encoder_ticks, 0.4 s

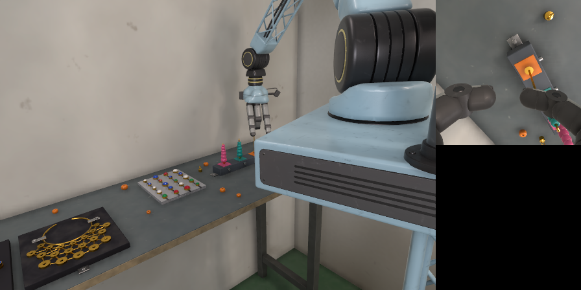R joints 61 47 30 102 -32 39 -146, 587 -421 135, 3 2 -100, -67 74 -1, 25, tips 0 -26 158, 30 122 160, 0 23 160, -30 123 159. Torso joints 610. Base. Camera -55 582 457, 62 -72 -31, -77 -63 -7
2742,2585,2386,3209,1681,2489,386,25,0,-26,158,30,122,160,0,23,160,-30,123,159,610,0,0,2048

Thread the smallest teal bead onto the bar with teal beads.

2775,2680,2370,3078,1665,2530,310,25,0,-26,158,30,125,156,0,23,160,-30,125,157,610,0,0,2048
